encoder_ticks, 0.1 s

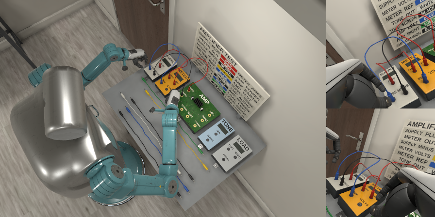R joints 36 26 -50 106 31 -45 40, 498 3 127, 10 51 -86, 89 35 31, 6, tips 15 32 124, 15 62 126, 6 44 74. L joints 13 15 -1 120 19 -79 20, 495 233 127, 16 -24 -96, -99 -9 -14, 5, tips 15 -32 124, 16 -62 126, 7 -43 74. Torso joints 341. Base. Camera 156 -425 1348, 21 30 -93, 81 -58 0
2460,2346,1483,3251,2397,1538,2503,6,15,32,124,15,62,126,6,44,74,2194,2222,2036,3416,2265,1154,2274,5,15,-32,124,16,-62,126,7,-43,74,341,0,0,2048

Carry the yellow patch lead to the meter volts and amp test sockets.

2426,2468,1485,3309,2448,1651,2423,6,15,32,124,15,62,126,6,43,74,2177,2205,1959,3471,2121,1132,2285,5,15,-32,124,16,-62,126,7,-43,74,341,0,0,2048
